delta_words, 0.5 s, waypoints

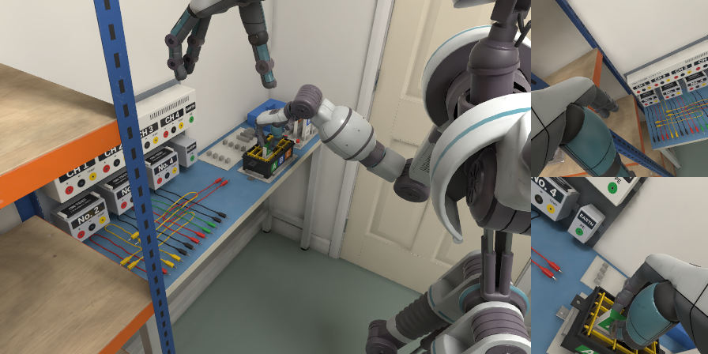R 37 726 1223, -2 98 18, -83 -12 54, 11, tips 21 42 153, 30 72 155, 6 73 154. L -54 235 617, 0 100 0, 96 0 -28, 119, tips 21 14 152, 30 -130 154, 6 -130 154. Base. Camera 1651, 2 58 81, 100 -4 0

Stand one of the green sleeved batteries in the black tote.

R right 1 down 5 tipaway 0 close 11t502520493i500486495m501494498 L right 0t500500500m500500500 B500500500
